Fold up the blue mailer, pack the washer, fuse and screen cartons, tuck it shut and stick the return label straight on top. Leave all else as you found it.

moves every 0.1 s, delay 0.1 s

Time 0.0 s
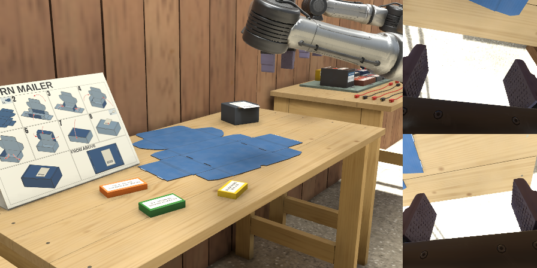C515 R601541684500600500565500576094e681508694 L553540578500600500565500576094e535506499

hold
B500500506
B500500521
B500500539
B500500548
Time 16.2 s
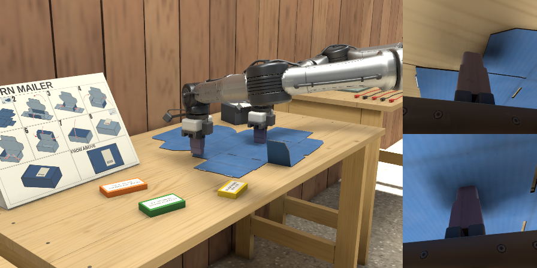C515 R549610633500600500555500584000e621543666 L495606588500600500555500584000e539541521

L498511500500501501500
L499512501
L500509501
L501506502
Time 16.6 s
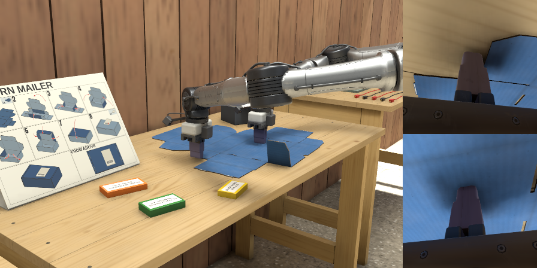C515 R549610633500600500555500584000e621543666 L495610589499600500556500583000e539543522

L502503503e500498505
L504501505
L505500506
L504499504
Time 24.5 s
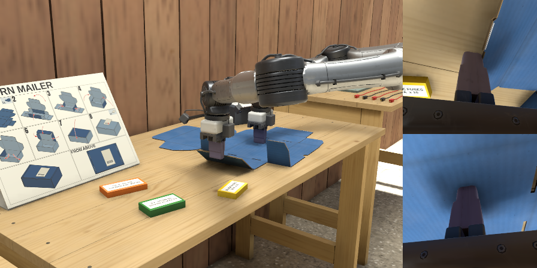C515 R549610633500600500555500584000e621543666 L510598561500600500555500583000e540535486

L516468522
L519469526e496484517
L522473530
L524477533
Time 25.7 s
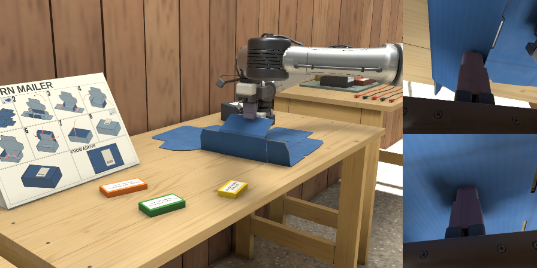C515 R549610633500600500555500584000e621543666 L537581602500600500556500583000e537526519

L494465490
R501509500 L491463487500501500500
R501502500 L494477492500504500500
R501493502 L498495499500509500500
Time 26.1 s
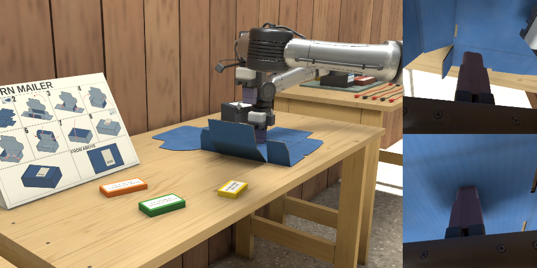C515 R549610633500600500555500584000e621543666 L536569599500600500556500583000e538521517

R502484510 L501507504500517500500
R504479522e509484512 L501511507500524500500e501502507
R506485535 L500512509500526500500
R507492544 L500512509500527500500
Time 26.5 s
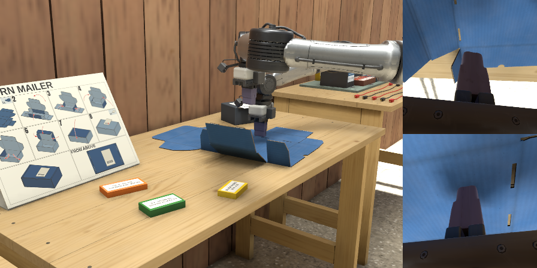C515 R550605637500600500555500584000e623540669 L535569600500600500573500568000e538521518

R508497548 L500513508500527500500
R508498549500501500500 L501512508500527500500
R508498549e516497514 L500512509500527500500
R508497549e513496512 L500512509500527500500
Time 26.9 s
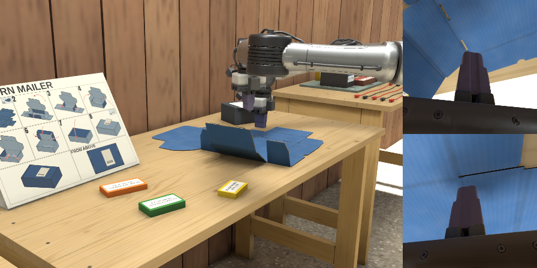C515 R552603657500600500555500583000e630538677 L535574603500600500594500535000e538524522

R507498548 L500512508500527501500
R507501542 L501512508500527501500
R505508527 L501512508500528500500
R502513511 L500512508500527500500
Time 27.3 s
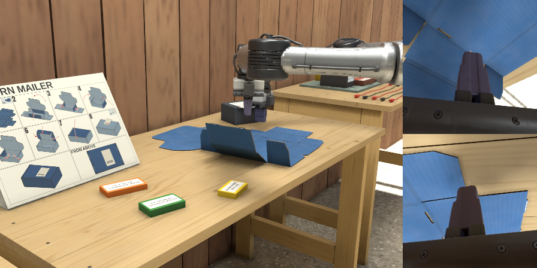C515 R555602678499600500556501583000e635538681 L535580608500600500600500490000e538527526

R500511502 L499513507500526500500e502505509
L500515507500525500500e502504508
L500521507500520500500
L501528505500515500500
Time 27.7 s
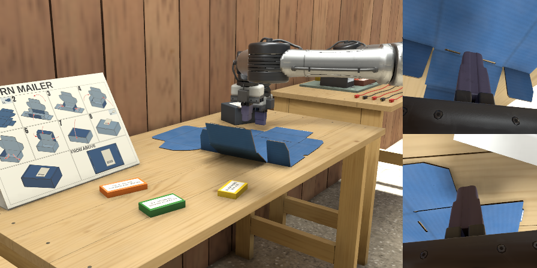C515 R555606679500600500555500583000e635540681 L535586611500600500589500454000e539530529

L501535503500509500500
L500542500500504500500
L500541500
L500536500
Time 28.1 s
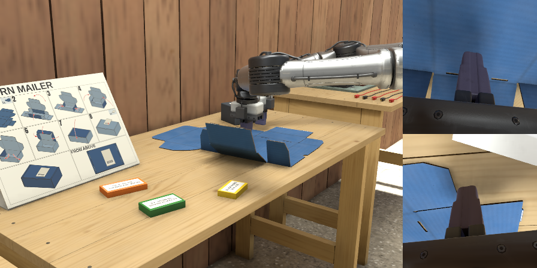C515 R555606679499600500555500583000e635540681 L535601612500600500583500445000e540538532

L500525500e503511503
L500517500e502505502
L500511500
L500508500
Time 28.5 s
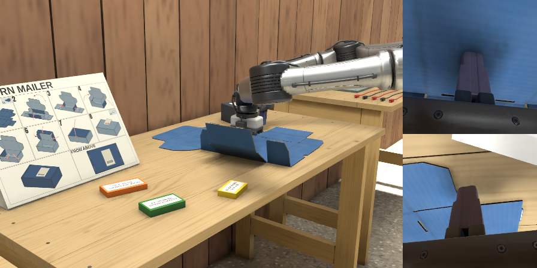C515 R555606679499600500556500583000e635540681 L535611612500600500583500445000e541543533

L500509500
hold
hold
R500506501500500499500
R500512501
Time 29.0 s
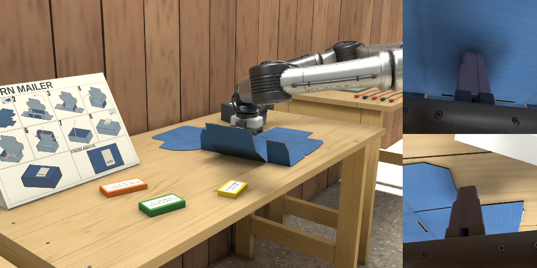C515 R555606679500600500556500583000e635540681 L535611612500600500583500445000e541543533

R500514500
R500510500
R499506499
R498503497
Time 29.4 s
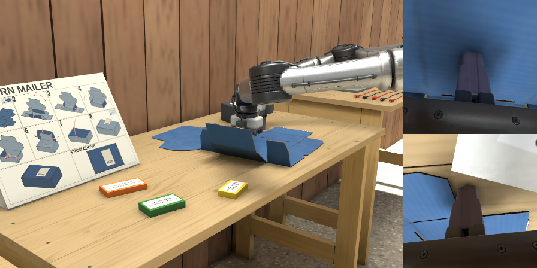C515 R555611679500600500556500583000e634543680 L535611612500600500583500445000e541543533

R496501495
R495501493
R497500494
R499499496
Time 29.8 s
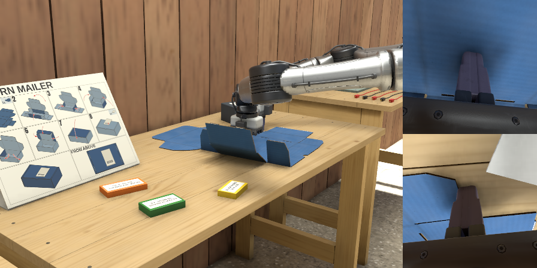C515 R553611678500600500556500583000e632544678 L535611612500600500583500445000e541543533

R499495496 L500509500
R498491496e499492500
R498486495e499489501
R496482493
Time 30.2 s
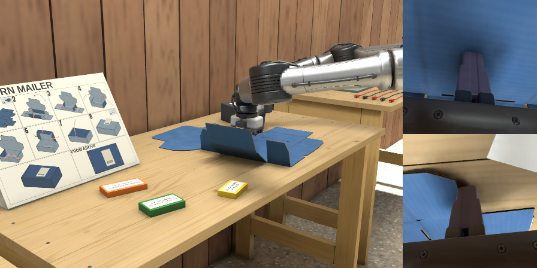C515 R553609678501600501556499583000e632542678 L535611612500600500583499445000e541543533

R494479489
R491478485
R488478481
R485480476
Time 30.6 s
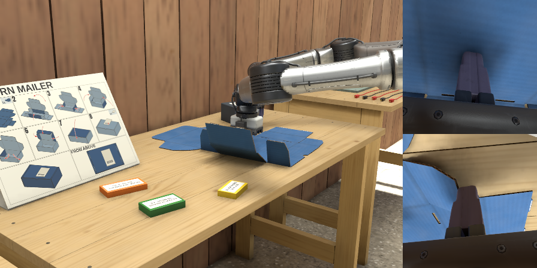C515 R551600675501600501556499583000e631538678 L535611612500600500583500445000e541543533

R482485472
R480491469
R480500468e478498479
R480508469
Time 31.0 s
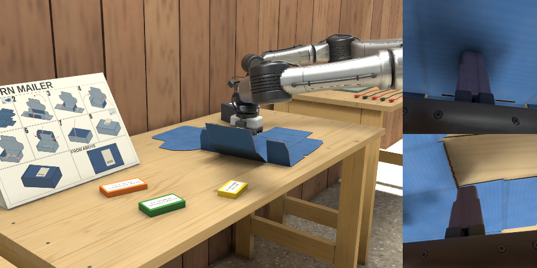C515 R544592664500600500556500583000e626534673 L535611612500600500583500445000e541543533

R482518473
R486526478
R490529484
R495532492
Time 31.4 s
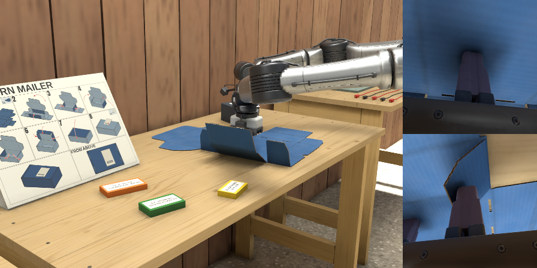C515 R537599653500600500556500583000e617537663 L535611612500600500583500445000e541543533

R500523499
R504506505
R510485514
R515473521
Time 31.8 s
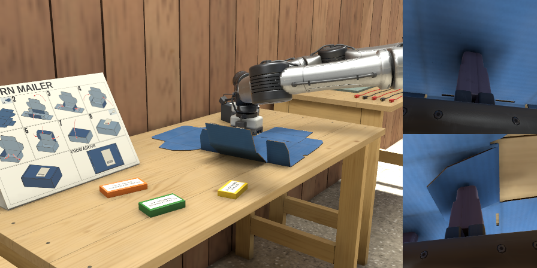C515 R537606653500600500555500583000e616542660 L535611612500600500583500445000e541543533

R517478521
R518492516e515491520
R526500518e522493525
R535500522
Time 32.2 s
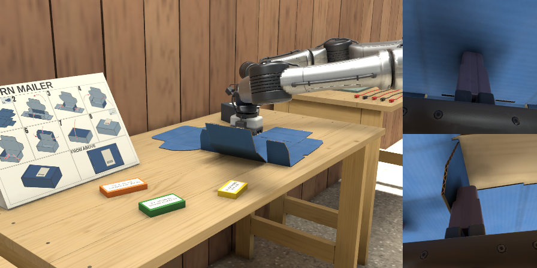C515 R543599660500600500555500583000e623537670 L535611612500600500583500445000e541543533

R543501514
R545502499
R546503487
R547503481e533496521
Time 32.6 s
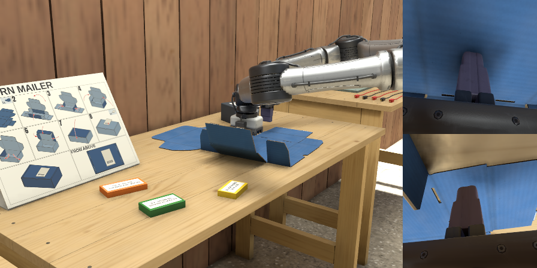C515 R561599665500600500556500583000e637535683 L535611612500600500583500445000e541543533

R548503479e531495518
R548503478e531497516
R549503478e530500514
R548503479e528498512
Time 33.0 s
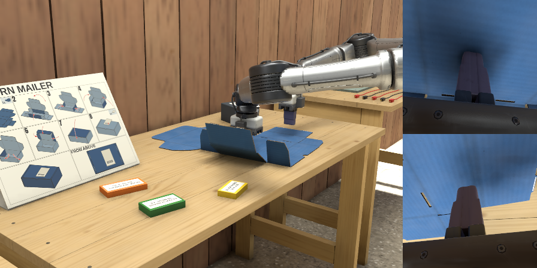C515 R582600657500600500555500583000e651534692 L535611612500600500583500445000e541543533

R547504479
R543505481
R529512487
R513516494
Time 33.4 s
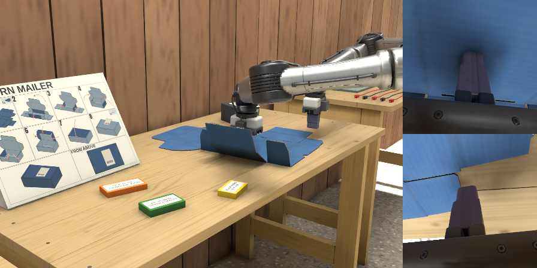C515 R599601650500600500556500583000e662534697 L535611612500600500583500445000e541543533

R503512498
hold
R501500501
hold
hold
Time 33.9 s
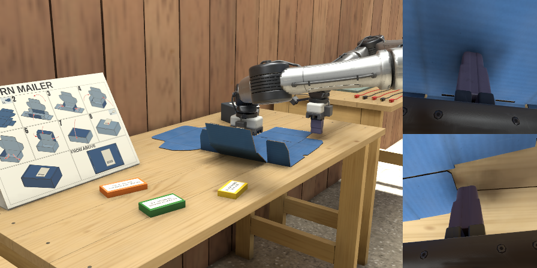C515 R602606648500600500556500583000e663537697 L535611612500600500583500445000e541543533

hold
R500507501
R500513501
R501514500
R500510499
